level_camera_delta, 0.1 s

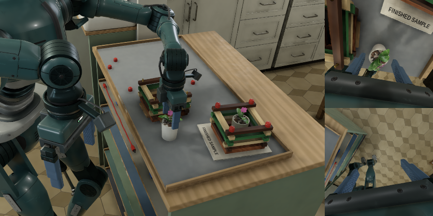R -145 490 467, 0 100 0, -32 0 -95, 110. L 59 689 849, 0 100 1, 34 1 -94, 69. Base. Camera 781, 3 61 79, 100 -5 0

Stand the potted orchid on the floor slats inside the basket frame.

R500500500 L501519500500500500500 B500500500
